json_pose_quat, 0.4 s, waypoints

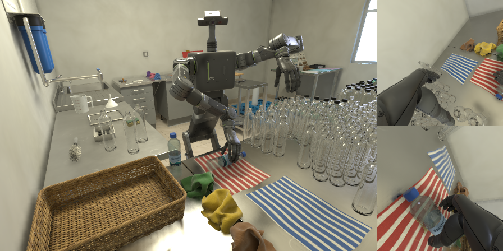R 459 -146 50, 4 -42 -91, 100 10 0, 81, tips 14 -1 124, 21 94 125, 4 95 125, -12 95 121, -27 94 107. L 515 102 393, 0 0 -100, -97 25 0, 96, tips 15 12 123, 21 -106 124, 4 -106 125, -13 -107 122, -28 -104 102. Base. Camera 1234 -654 604, -87 33 -38, 37 93 -4
{"right": {"position": [0.459, -0.146, 0.050], "rotation": [0.161, 0.656, 0.722, -0.146], "gripper": 0.081, "thumb": [0.014, -0.001, 0.124], "index": [0.021, 0.094, 0.125], "middle": [0.004, 0.095, 0.125], "ring": [-0.012, 0.095, 0.121], "little": [-0.027, 0.094, 0.107]}, "left": {"position": [0.515, 0.102, 0.393], "rotation": [0.000, 0.611, -0.792, 0.000], "gripper": 0.096, "thumb": [0.015, 0.012, 0.123], "index": [0.021, -0.106, 0.124], "middle": [0.004, -0.106, 0.125], "ring": [-0.013, -0.107, 0.122], "little": [-0.028, -0.104, 0.102]}, "base": [0.000, 0.000, 0.000]}

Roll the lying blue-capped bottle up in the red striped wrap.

{"right": {"position": [0.443, -0.145, 0.080], "rotation": [0.086, 0.667, 0.735, -0.080], "gripper": 0.072, "thumb": [0.015, 0.007, 0.125], "index": [0.021, 0.090, 0.126], "middle": [0.004, 0.093, 0.125], "ring": [-0.012, 0.088, 0.121], "little": [-0.027, 0.090, 0.109]}, "left": {"position": [0.515, 0.101, 0.393], "rotation": [-0.001, 0.611, -0.792, 0.000]}}
